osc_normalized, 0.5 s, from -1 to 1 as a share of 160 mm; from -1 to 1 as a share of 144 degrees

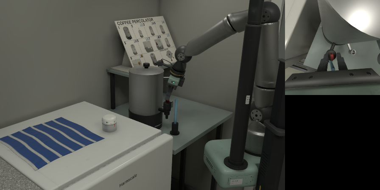R 312 334 192, 25 22 -94, 91 -38 15, 25. Base. Camera -1017 660 686, 93 -14 -34, -15 -99 1

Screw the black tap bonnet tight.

[0.001, 0.001, 0.003, -0.050, -0.042, 0.186, 0.54, 0.000, 0.000, 0.000]
